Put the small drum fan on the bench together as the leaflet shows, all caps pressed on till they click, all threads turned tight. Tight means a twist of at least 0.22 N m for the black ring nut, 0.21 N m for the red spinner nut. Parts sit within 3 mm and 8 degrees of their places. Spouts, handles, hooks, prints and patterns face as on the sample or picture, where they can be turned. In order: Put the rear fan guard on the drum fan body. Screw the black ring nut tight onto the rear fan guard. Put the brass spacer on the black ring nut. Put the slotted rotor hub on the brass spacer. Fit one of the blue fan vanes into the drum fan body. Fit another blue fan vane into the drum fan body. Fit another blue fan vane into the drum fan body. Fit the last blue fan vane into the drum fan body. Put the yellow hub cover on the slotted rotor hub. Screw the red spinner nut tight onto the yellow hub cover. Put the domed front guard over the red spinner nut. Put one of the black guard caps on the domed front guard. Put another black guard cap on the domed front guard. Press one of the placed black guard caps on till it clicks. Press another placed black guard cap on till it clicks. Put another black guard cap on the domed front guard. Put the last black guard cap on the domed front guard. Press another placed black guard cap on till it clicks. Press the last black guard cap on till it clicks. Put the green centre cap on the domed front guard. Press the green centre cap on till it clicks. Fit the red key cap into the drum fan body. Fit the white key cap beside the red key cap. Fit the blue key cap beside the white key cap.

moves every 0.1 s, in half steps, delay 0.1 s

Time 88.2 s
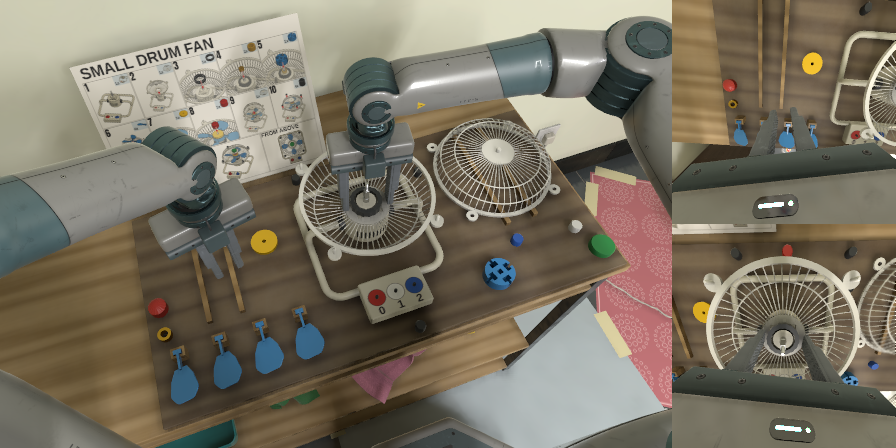C559 R507687373500600500596500527069e592612374 L449678336500600500585500553024e417569269

R504498499500366500500
R504498499500364500500
R502498500500366500500
R501498498500366500500
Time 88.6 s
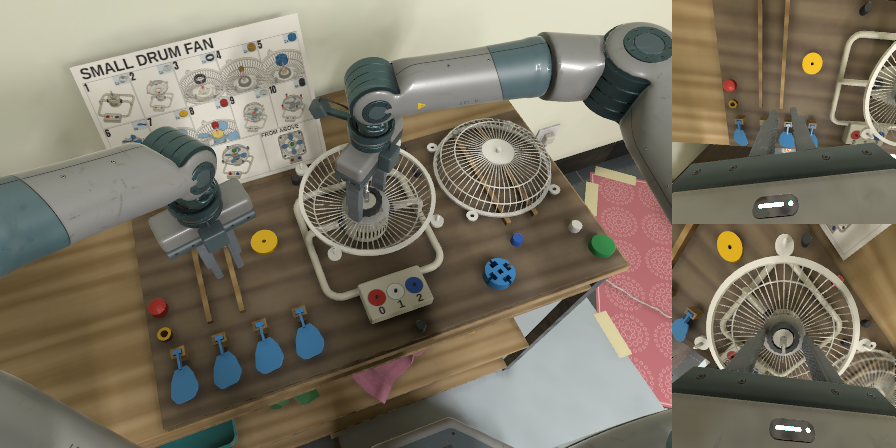C559 R507687373500600500546500589069e592615375 L449678336500600500585500553024e417569269

R501498498500366500500e500506500
R503498497500364500500
R504498499500366500500
R502498500500366500500
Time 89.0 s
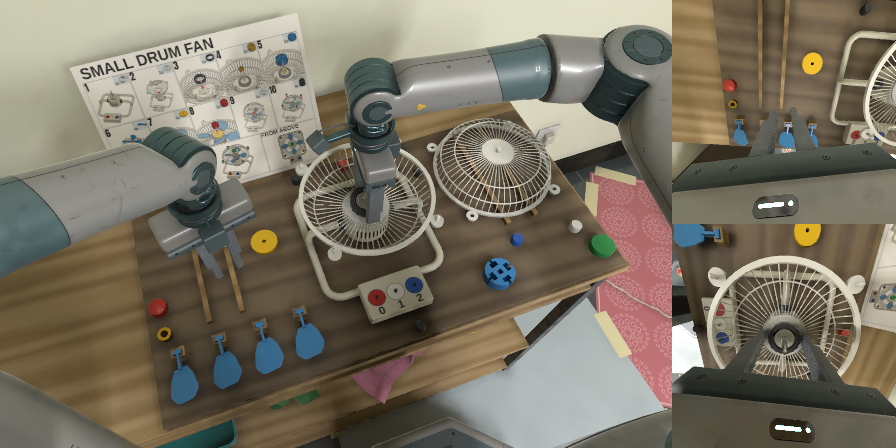C559 R507687373500600501466500594069e592616375 L449678336500600500585500553024e417569269

R502498500500366500500
R502498500500364500500
R501498498500366500500
R501498498500366500500
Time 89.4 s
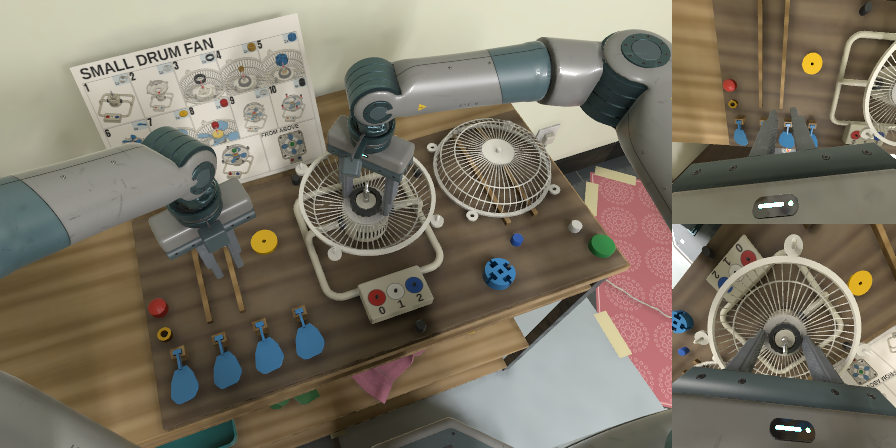C559 R507687373500600500408500540069e592618375 L449678336500600500585500553024e417569269

R501498498500366500500
R504498499500364500500
R504498499500366500500
R504498499500366500500e494500500
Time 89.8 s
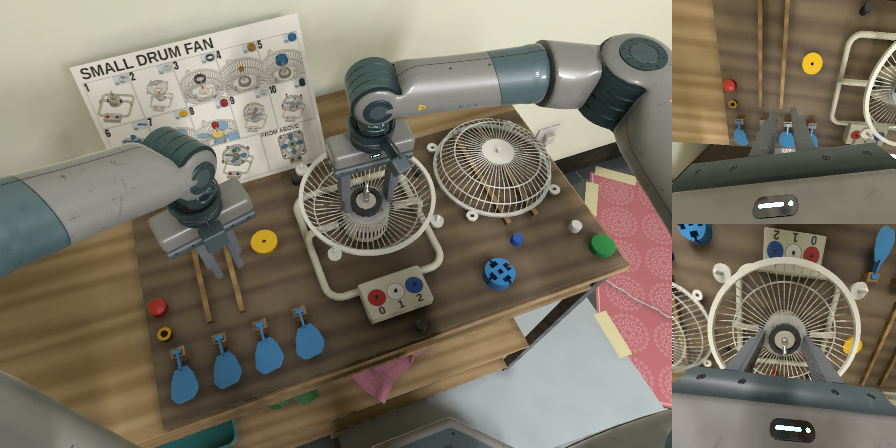C559 R507687373500600500408500460069e592619375 L449678336500600500585500553024e417569269

R502498500500366500500
R502498500502378500500
R501500498502400500500
R503498497500432500500
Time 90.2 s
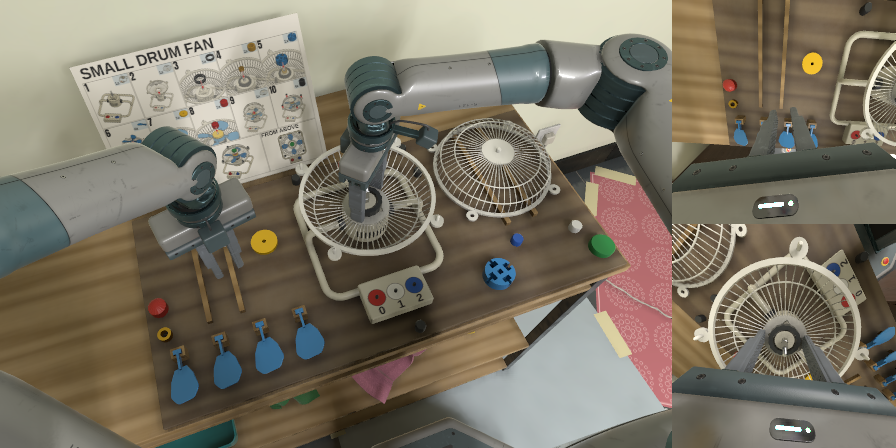C559 R507687373500600500463500407069e592619375 L449678336500600500585500553024e417569269

R501498498500464500500
hold
R502498500
hold
